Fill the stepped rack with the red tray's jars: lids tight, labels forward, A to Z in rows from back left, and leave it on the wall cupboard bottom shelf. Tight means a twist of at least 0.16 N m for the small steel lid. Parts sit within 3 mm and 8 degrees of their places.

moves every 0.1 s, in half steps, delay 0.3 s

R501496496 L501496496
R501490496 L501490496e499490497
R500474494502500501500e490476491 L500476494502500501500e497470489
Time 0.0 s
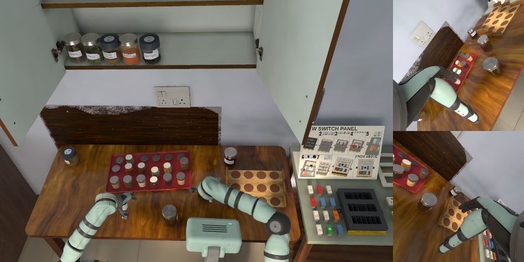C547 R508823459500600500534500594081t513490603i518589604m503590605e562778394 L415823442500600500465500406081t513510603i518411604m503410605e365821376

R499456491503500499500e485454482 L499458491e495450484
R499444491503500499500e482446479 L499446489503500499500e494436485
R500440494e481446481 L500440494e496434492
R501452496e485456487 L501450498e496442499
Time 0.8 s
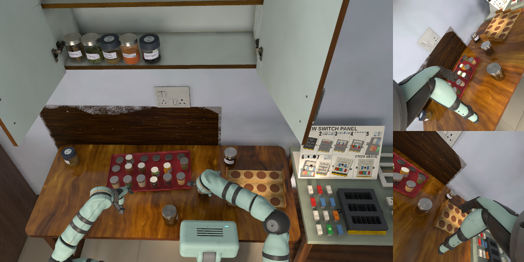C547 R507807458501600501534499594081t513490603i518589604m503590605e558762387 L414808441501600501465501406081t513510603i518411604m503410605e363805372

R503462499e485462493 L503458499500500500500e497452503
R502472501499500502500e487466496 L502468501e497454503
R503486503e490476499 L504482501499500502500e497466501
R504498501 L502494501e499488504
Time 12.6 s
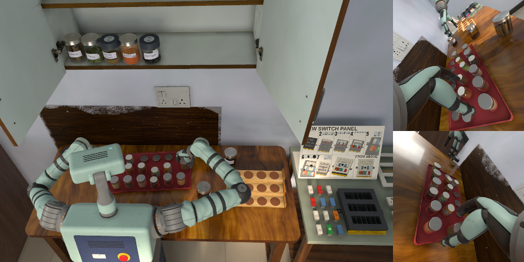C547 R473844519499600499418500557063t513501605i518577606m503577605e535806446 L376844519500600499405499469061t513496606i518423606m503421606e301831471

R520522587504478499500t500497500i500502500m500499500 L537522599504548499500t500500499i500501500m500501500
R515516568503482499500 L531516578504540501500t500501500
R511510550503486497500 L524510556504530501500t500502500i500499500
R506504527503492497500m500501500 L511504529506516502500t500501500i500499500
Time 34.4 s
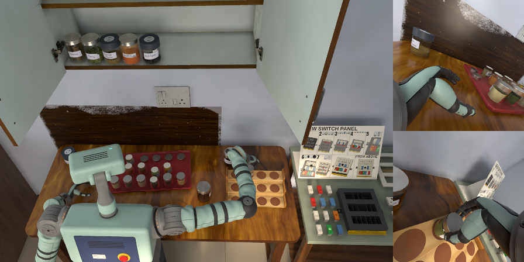C547 R556857517500600500589500546048t513509604i518569605m503568605e540809431 L340881507592534521522500403066t513500604i518422605m504421605e316869403

hold
R498478499
R498458499
R499452497
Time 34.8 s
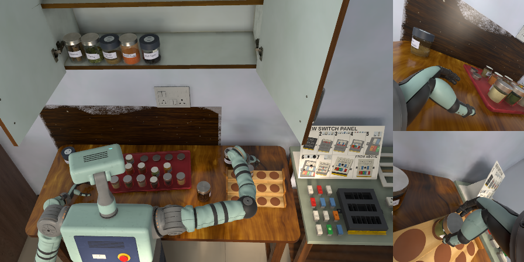C547 R556857517500600500589500546058t513504604i518574605m503574605e540809431 L340881507592534521522500403066t513500604i518422605m504421605e316869403

R499454497
R499470497
hold
hold
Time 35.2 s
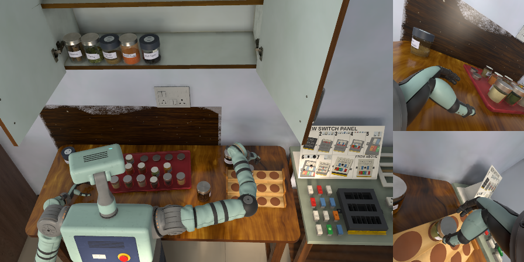C547 R556849517500600500589500547058t513504604i518574605m503575605e540806431 L340881507592534521522500403066t513500604i518422605m504421605e316869403

hold
L501498498
L503498499 B500502500
L507498498 B500504500
L509498497 B500506500
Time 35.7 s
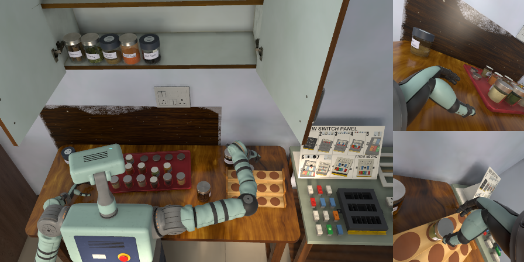C547 R556847517500600500589500546058t513504604i518574605m503575605e540804431 L340881507592534521522500403066t513500604i518422605m504421605e316869403

L511498497 B501507500
L516498497 B501509501
L522498497 B500510501
L522498497 B500512500
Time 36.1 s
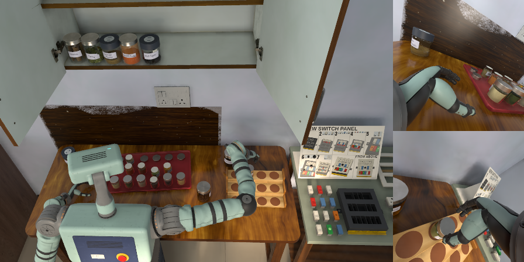C547 R554847518500600500589500546058t513504604i518574605m503575605e538804431 L340881507592534521523500403066t513500604i518422605m504421605e315870402

L525496495 B501513500
L527498496 B501514501
R498496499 L528498497e523508501 B501515501
L531498495 B501515500
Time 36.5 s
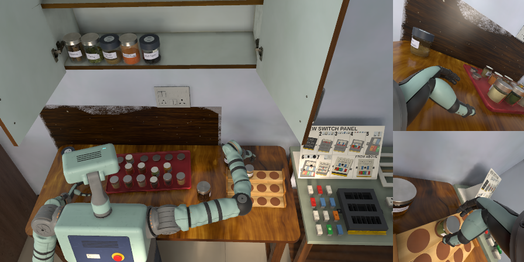C547 R550847518500600500588500547058t513504604i518574605m503575605e534804432 L341881507592534521523500403066t513500604i518422605m504421605e313870402

L531498495 B501515500
L531498495 B501516501
L531496495 B501516501
L528498497 B500515500
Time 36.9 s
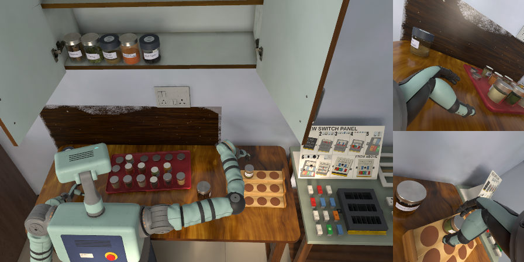C547 R542847519500600500588500547058t513504604i518574605m503575605e527804433 L341881507592534521523500403066t513500604i518422605m504421605e311872402

L527498496500502500500 B500515500
L529496495 B501514501
L527496496 B501513501
L522498497e523504499 B501512500
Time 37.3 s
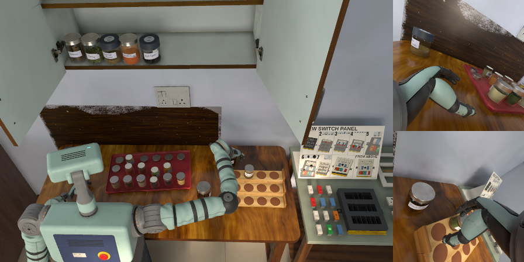C547 R535847520500600500588500547058t513504604i518574605m503575605e520804433 L341882507592534521523500403066t513500604i518422605m504421605e308873402

L520498498 B501510500
L518498497 B500509500
L514498496 B500507500
L509496497 B500506500
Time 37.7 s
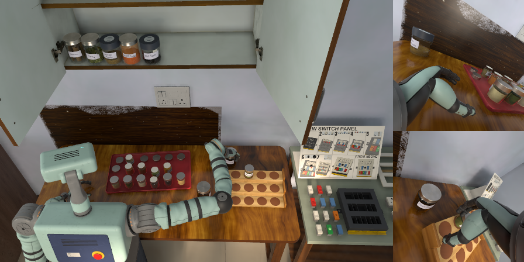C547 R530847521500600500588500547058t513504604i518574605m503575605e514804434 L340881507592534521522500403066t513500604i518422605m504421605e306874402

L507496498
B500502500
L501498498
hold
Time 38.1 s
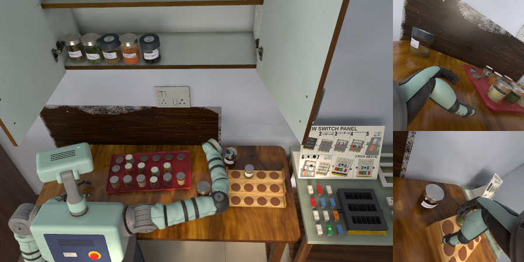C547 R527847521500600500588500547058t513504604i518574605m503575605e511804434 L341881507592534521522500403066t513500604i518422605m504421605e306874402

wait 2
R499498497 L499500497
Re497502503 Le502490501
R498498499e495500503 L498500499e504478501
Re492496504 Le506470502
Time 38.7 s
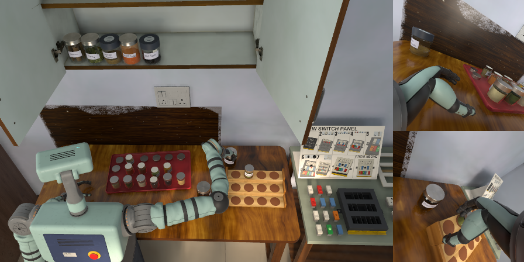C547 R526847521500600500588500547058t513504604i518574605m503575605e511804434 L341881507592534521522500403066t513500604i518422605m504421605e305874402

Re491496503 Le508466503
R497498497e491494503 Le508464503
R497498497e491492501 L499498497e505466504
Re491492501 L498496499e505472504
